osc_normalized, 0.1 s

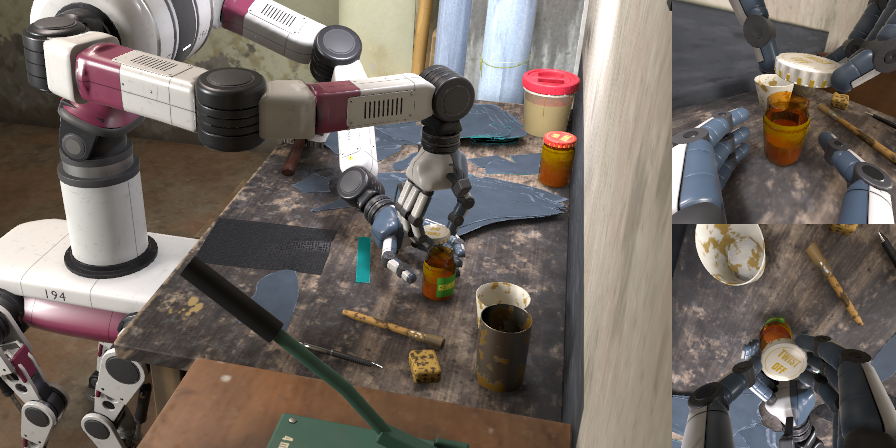R 744 -182 125, 0 -1 -100, -79 -61 0, 46, tips 0 -32 144, 23 21 145, 0 31 147, -23 23 146. L 744 -163 43, 70 -68 -21, -70 -72 0, 79, tips 0 49 145, 23 -48 147, 0 -47 147, -23 -48 147. Camera 883 -1345 771, -22 85 -48, 97 26 1

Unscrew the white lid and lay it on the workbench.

[-0.109, -0.047, 0.009, -0.005, 0.009, -0.060, 0.50, 0.000, 0.000, 0.000, 0.000, 0.000, 0.000, 0.000, 0.000, 0.000, 0.000, 0.000, 0.000, -0.049, 0.052, 0.016, 0.000, 0.000, 0.000, -0.27, 0.000, 0.000, 0.000, 0.000, 0.000, 0.000, 0.000, 0.000, 0.000, 0.000, 0.000, 0.000]
